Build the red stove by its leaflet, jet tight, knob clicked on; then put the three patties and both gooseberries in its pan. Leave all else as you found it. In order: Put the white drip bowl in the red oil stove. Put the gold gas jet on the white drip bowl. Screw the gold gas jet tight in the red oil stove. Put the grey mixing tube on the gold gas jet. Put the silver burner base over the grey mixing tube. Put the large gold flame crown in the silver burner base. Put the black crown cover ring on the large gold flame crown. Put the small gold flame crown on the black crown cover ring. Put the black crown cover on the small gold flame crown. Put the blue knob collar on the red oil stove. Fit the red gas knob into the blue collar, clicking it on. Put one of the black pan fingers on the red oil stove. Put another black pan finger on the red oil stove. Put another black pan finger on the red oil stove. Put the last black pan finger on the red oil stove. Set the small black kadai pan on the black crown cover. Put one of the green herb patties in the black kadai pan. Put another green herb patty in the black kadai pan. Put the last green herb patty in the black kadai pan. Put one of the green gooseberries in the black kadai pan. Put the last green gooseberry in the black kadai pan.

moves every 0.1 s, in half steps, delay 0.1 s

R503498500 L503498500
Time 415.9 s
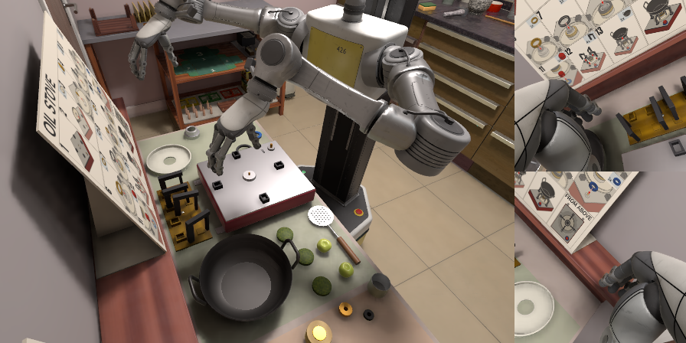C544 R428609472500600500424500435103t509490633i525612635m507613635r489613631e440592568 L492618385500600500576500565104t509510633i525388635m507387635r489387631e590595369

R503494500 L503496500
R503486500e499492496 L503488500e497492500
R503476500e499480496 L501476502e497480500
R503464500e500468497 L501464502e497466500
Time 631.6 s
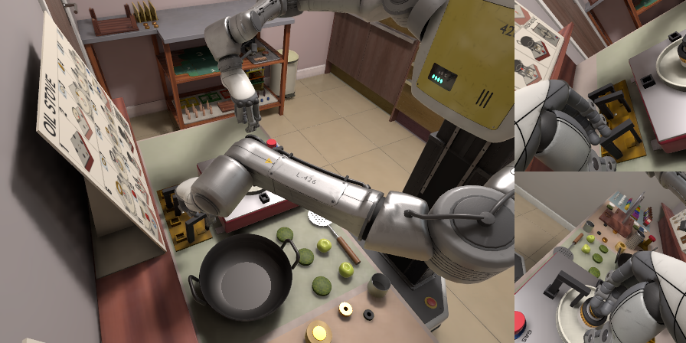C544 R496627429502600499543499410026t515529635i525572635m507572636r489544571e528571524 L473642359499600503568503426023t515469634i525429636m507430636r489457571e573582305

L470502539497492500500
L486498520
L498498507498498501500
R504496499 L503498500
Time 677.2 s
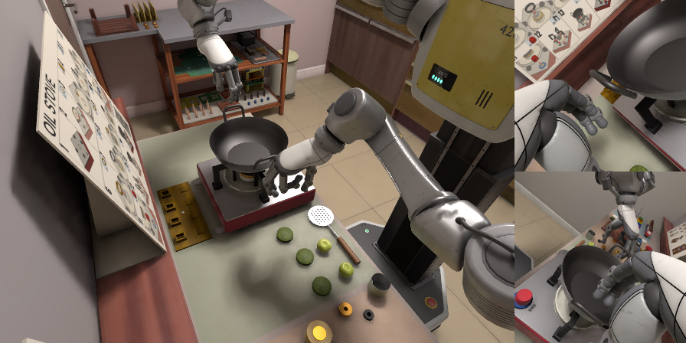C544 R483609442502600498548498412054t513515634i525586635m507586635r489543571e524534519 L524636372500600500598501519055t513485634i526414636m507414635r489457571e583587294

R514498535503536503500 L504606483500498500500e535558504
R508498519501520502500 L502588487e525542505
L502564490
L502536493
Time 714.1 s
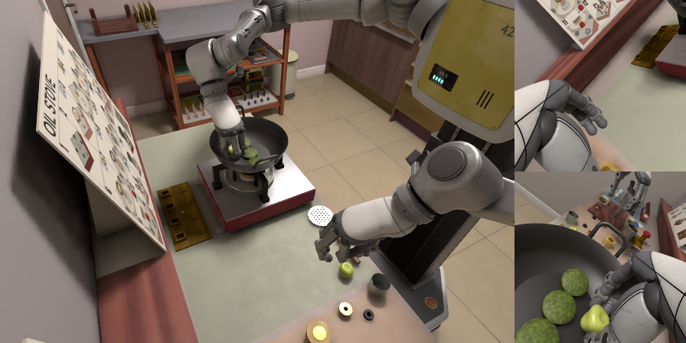C544 R489632404500600500545500411027t515526634i525568635m507571636r489545566e514575502 L547626326500600500600500510054t513484634i525414636m507414636r489456571e624545262

R503510500t499505499
Rt499505499
Rt499505499
R503498500t499505499i500498499
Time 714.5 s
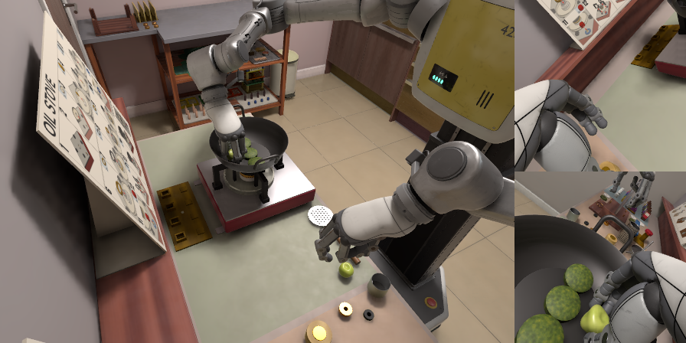C544 R489635404500600500545500411027t515526634i525568635m507571636r489545566e514576502 L547626327500600500600500510054t513484634i525414636m507414636r489456571e624545262

Rt499505499
Rt499505499
Rt499505499
R504498499t499505499
Rt499505499
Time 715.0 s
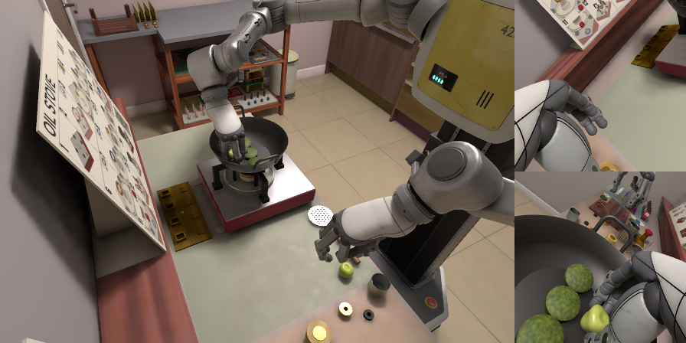C544 R489635404500600500545500411027t515526634i526568635m507571636r489545566e514576502 L547626326500600500600500510054t513484634i525414636m507414636r489456571e624545262

Rt499505499
Rt499505499
Rt499505499
Rt499505499
Rt499503500i500499500m500499500 L506500492
Rt500499500i500499500m500499500 L515500474
Ri500501500m500501500 L528498450
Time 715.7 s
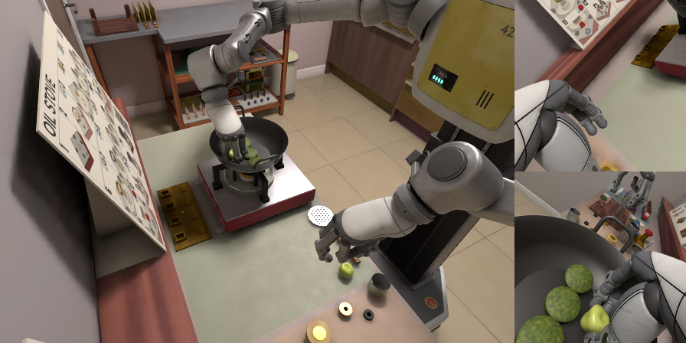C544 R489635404500600500545500411028t514526634i526568635m507571636r489545566e514576502 L547626326500600500600500510054t513484634i525414636m507414636r489456571e625545262

L542498425
R504492499t500499500i500502500m500502500 L543498421
R503484500i500502500 L535498439e566476497
R500462500t499496500i500505500m500505500 L518498466
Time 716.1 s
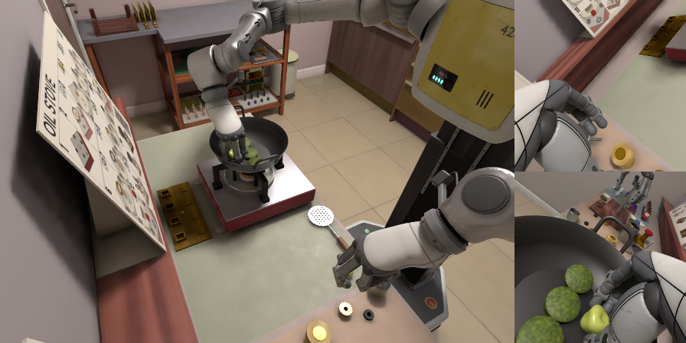C544 R489635403500600500545500411030t514524634i526570635m507573636r489545566e514576502 L554626312499600500600501510054t513484634i525414636m507414636r489456571e641542259

R500434500t499493500i500511500m500509500r500499503 L505498488
R509418495500502500500t499495500r500499504 L502498499
R527418482t500498500r500499504
R547426465500504500500t500501500r500500503
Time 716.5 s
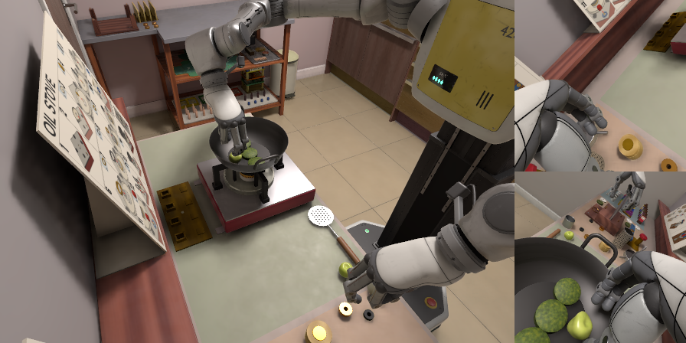C544 R490623403500600500544500410045t513518634i526580635m507581636r489544568e513571503 L556626308500600500600500510054t513484634i525414636m507414636r489456571e646540259

R565442447500506500500i500501500m500500499
R578460437499508498500r500500501e483486465
R581476434499508498500e483500459
R582488433499508498500e483512449
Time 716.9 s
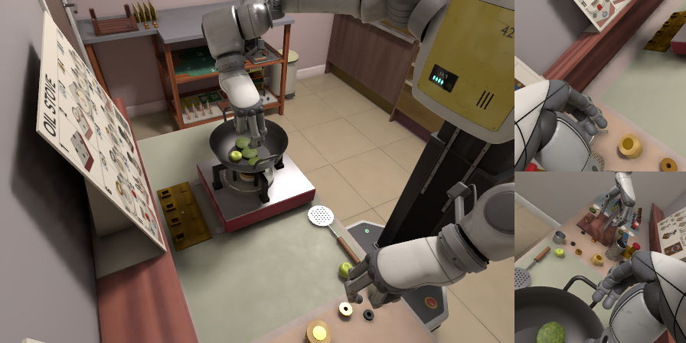C544 R502610392500600500540500409046t513519634i526582635m507582635r489544571e511566499 L556626308500600500600500510054t513484634i525414636m507414636r489456571e646540259

R585498430500510500500
R584510432500510500500
R579526438499508498500
R571546445497506500500
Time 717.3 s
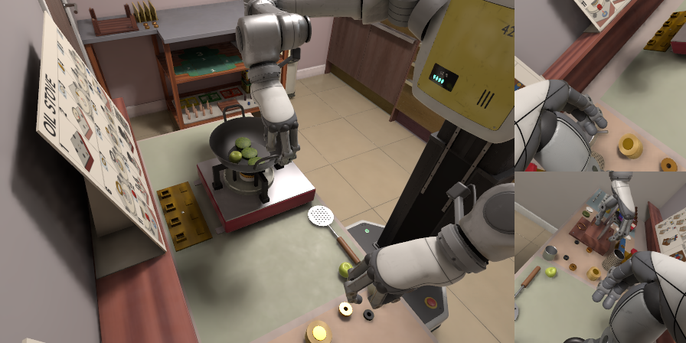C544 R519610377500600501534501406046t513519634i526582635m507582635r489544571e507570487 L556626308500600500600500510054t513484634i525414636m507414636r489456571e646540259

R567566449497506500500
R564576451498506501500
R562578453500506500500
R562578453500506500500
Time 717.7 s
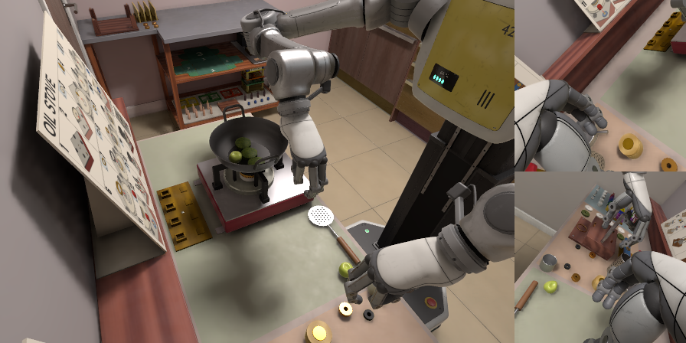C544 R534625364500600501529500404046t513519634i526582635m507582635r489544571e508587471 L556626308500600500600500510054t513484634i525414636m507414636r489456571e646540259

R562578453498506501500
R562580453498506501500
R562578453497506500500
R559578452497506500500
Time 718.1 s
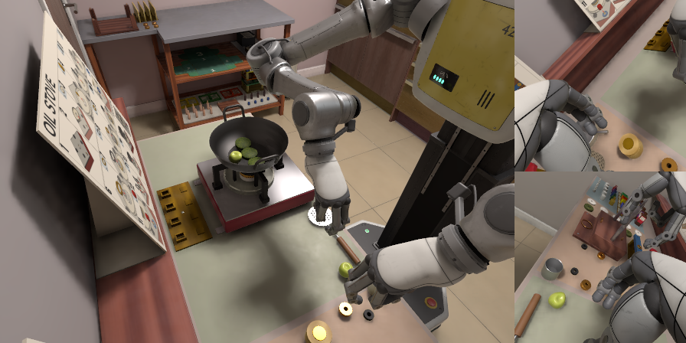C544 R546639354500600501525501403046t513519634i526582635m507582635r489544571e513599461 L556626307500600500600500510054t513484634i525414636m507414636r489456571e646540259

R559578452498508501500
R551568462
R536548475498504501500
R518528487
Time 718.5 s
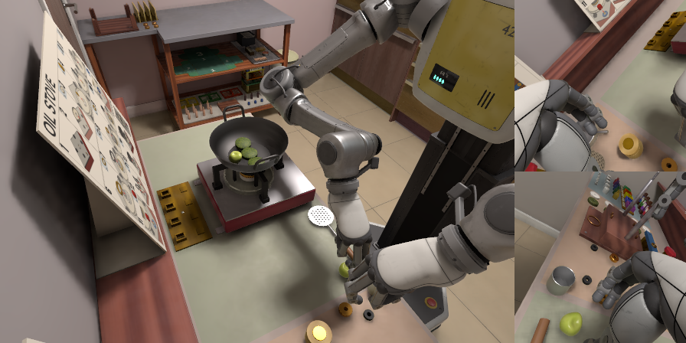C544 R558655344500600500521500402046t513519634i526582635m507582635r489544571e523614451 L556626307499600500600500510054t513484634i525414636m507414636r489456571e646540259

hold
R501502502
hold
hold
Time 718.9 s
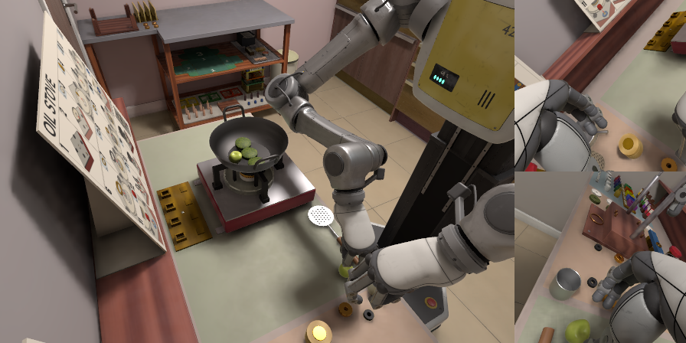C544 R560659341500600500520500402046t513519634i526582635m507582635r489544571e526617449 L556626307499600500600500510054t513484634i525414636m507414636r489456571e646540259

hold
hold
R500498506
hold
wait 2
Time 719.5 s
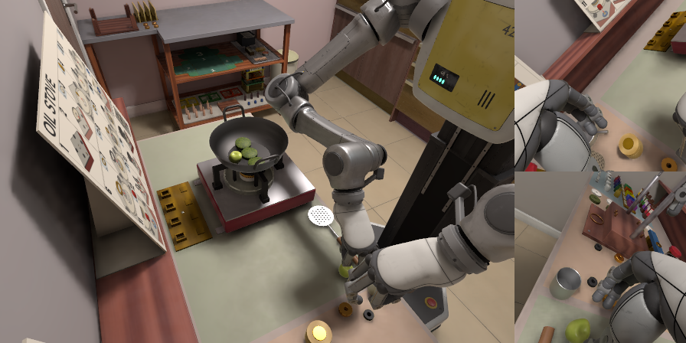C544 R560658342500600500520500402046t513519634i526582635m507582635r489544571e526617449 L556626307499600500600500510054t513484634i525414636m507414636r489456571e646540259

R501520502
R501542502
R500552503
R500548503500500500500
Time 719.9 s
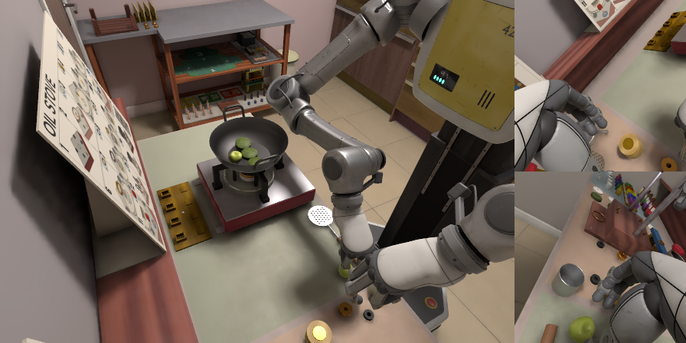C544 R560664342500600500520500402046t513519634i526582635m507582635r489544571e529620450 L556626307499600500600500510054t513484634i525414636m507414636r489456571e646540259

R500538503
R500522503
R501510502
hold
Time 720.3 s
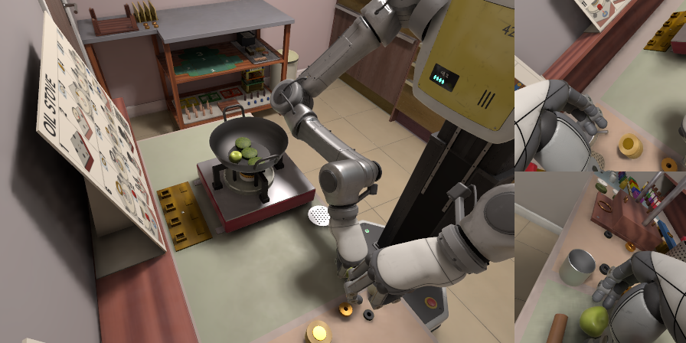C544 R560671342500600500520500402046t513519634i526582635m507582635r489544571e530622451 L556626307499600500600500510054t513484634i525414636m507414636r489456571e646540259

hold
R501498504
Rt500502500i500499500m500499500
Rt501505500i500496500m500496500
Rt501505500
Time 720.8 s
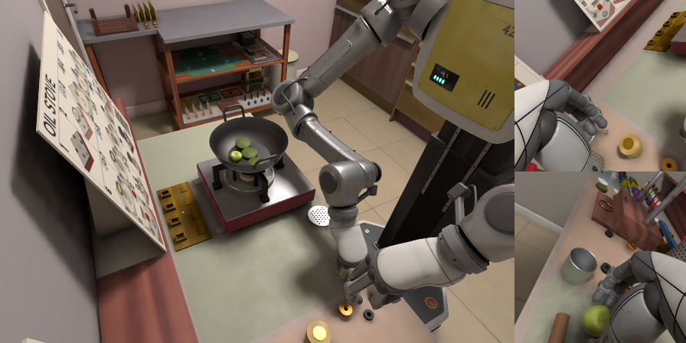C544 R560672342500600500520500402045t514520634i526581635m507581635r489544571e531622451 L556626307499600500600500510054t513484634i525414636m507414636r489456571e646540259

Rt501505500i500496500m500496500
Rt501504500i500496500m500496500
Rt501504500i500496500m500496500
Rt501504500i500496500m500496500
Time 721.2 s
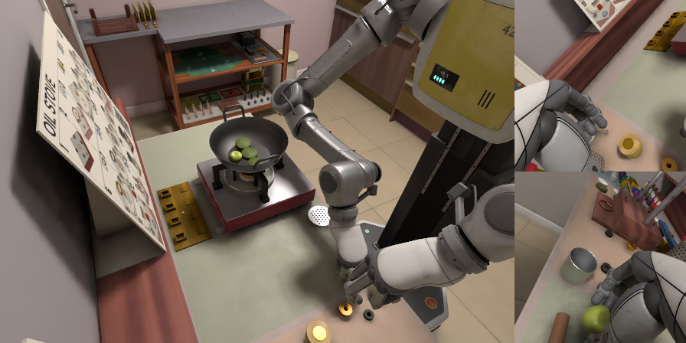C544 R560672342500600500520500402035t514526634i526577635m507577635r489544571e531622451 L556626307499600500600500510054t513484634i525414636m507414636r489456571e646540259

Rt501504500i500496500m500496500
Rt500499500i500496500m500501500
Rt500499500i500496500m500501500
Rt500505499i499500500m500498500
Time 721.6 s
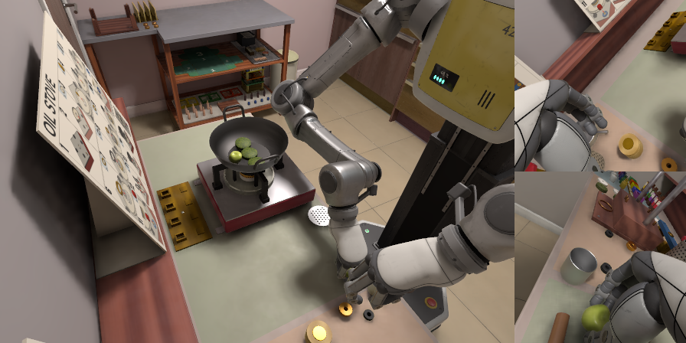C544 R560672342500600500520500402029t515527635i526572635m507574635r489544571e531622451 L556626307499600500600500510054t513484634i525414636m507414636r489456571e646540259

Rt501508499r500500497
hold
Rt500505499i500498499m500497499r500500497
Rt500504499i500496499r500501497
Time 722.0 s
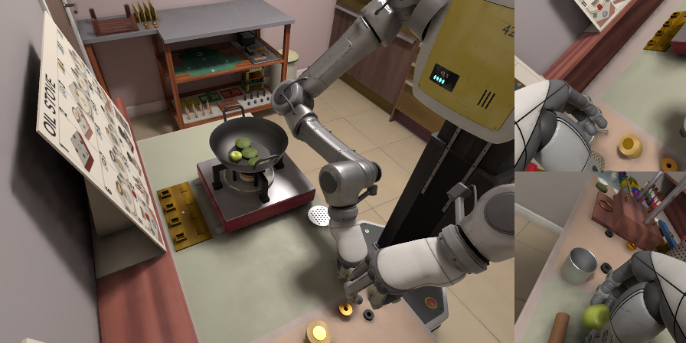C544 R560672342500600500520500402028t515529634i525573636m507574636r489544569e531622451 L556626307499600500600500510054t513484634i525414636m507414636r489456571e646540259

hold
Rt500504499i500498500
R501496502
R500488503
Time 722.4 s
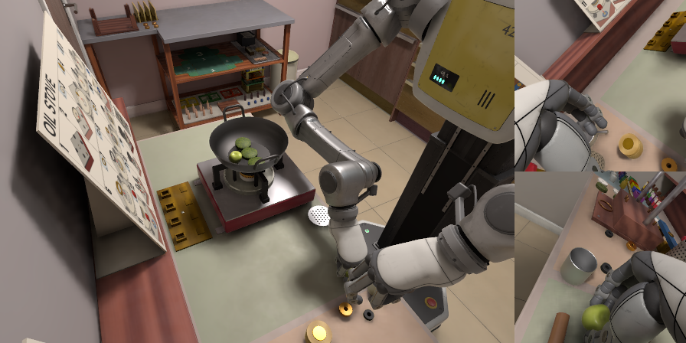C544 R560672342500600500520500402028t515529634i525572635m507574635r489545566e531622451 L556626307499600500600500510054t513484634i525414636m507414636r489456571e646540259

R498476507
R488456520
R477438535500498500500
R466426550500494500500
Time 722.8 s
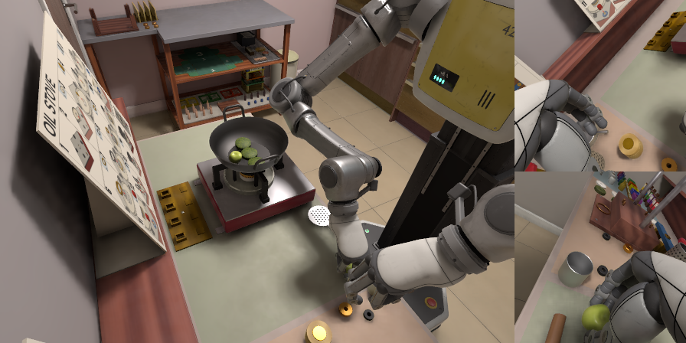C544 R559667343500600500520500402028t515529634i526572636m507574635r489545566e529620452 L556626307499600500600501510054t513484634i525414636m507414636r489456571e646540259

R460424561502492499500
R455424564502492499500
R453424566502494499500
R453422566500494500500
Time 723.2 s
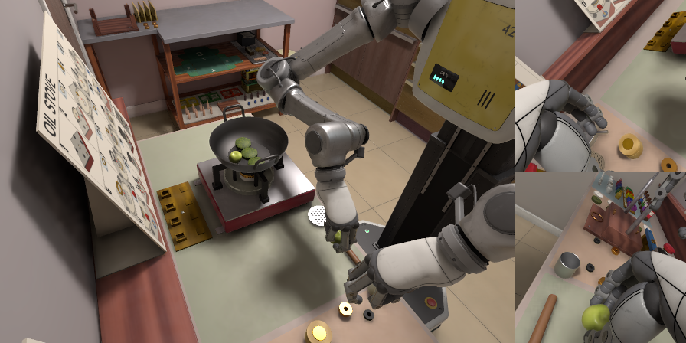C544 R551652355500600500524500403028t515529634i526572636m507574635r489545566e519609463 L556626308499600500600500510054t513484634i525414636m507414636r489456571e646540259

R455420567500494500500
R453420569503492500500
R455422567503492500500
R455424564502494499500
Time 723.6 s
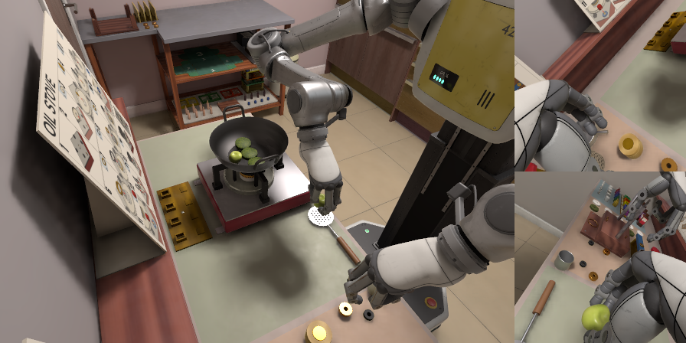C544 R541635369500600500529500404028t515529634i526572636m507574635r489545566e511592477 L556626307499600500600500510054t513484634i525414636m507414636r489456571e646540259

R455422564502494499500
R453422566502492499500
R453426569500492500500
R450442571500494500500
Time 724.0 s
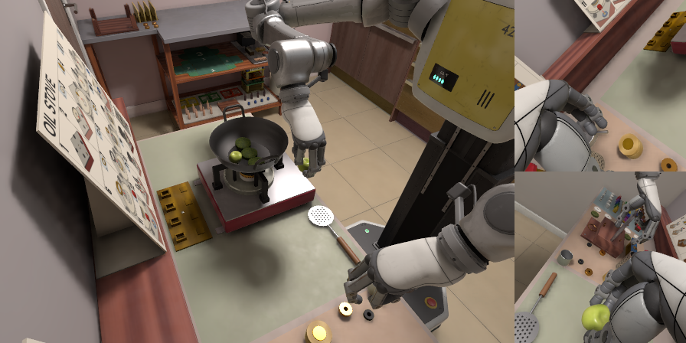C544 R531619382500600500534500406028t515529634i526572636m507574635r489545566e509574492 L556626308499600500600500510054t513484634i525414636m507414636r489456571e646540259

R448462575502492499500
R445486578502492499500
R442508580502492499500
R441524582502492499500
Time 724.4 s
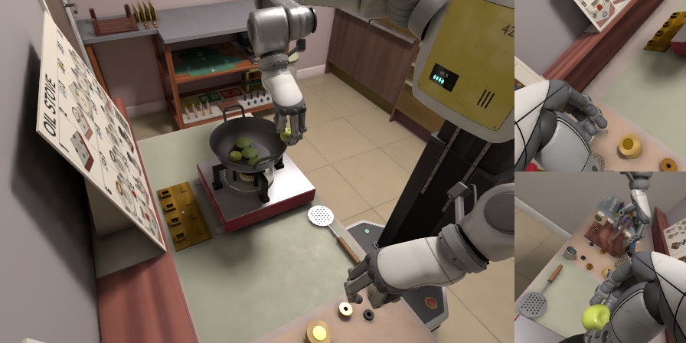C544 R521611398500600500539500408028t515529634i526572636m507574635r489545566e515561508 L556626308499600500600501510054t513484634i525414636m507414636r489456571e646540259

R447536577500492500500
R462548554500494500500e518500527
R481558530e506516508
R493562511
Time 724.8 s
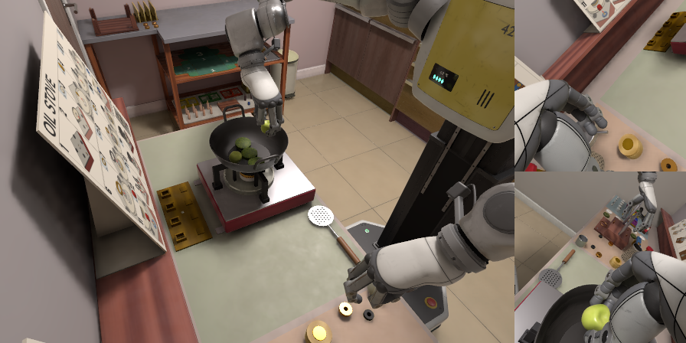C544 R510619413500600499544499410028t515529634i526572636m507574635r489545566e521558518 L556626308499600500600501510054t513484634i525414636m507414636r489456571e646540259

R500562503
R503550500501500502500t499504499
R504538502t499504499
R501522502t499504499
